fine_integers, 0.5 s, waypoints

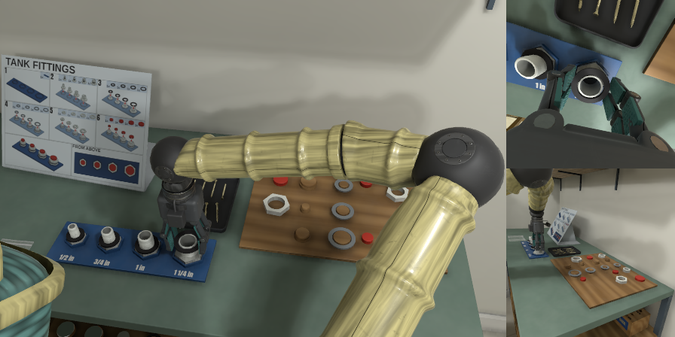R 594 -20 63, 1 0 -100, -1 -100 0, 59. Base. Camera -39 -262 869, 73 11 -67, 14 -99 -1
59404,-1970,6307,31377,-122,81,5897,0,0,0

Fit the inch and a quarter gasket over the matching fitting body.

59339,-1922,5032,31378,-124,77,5848,12,0,0
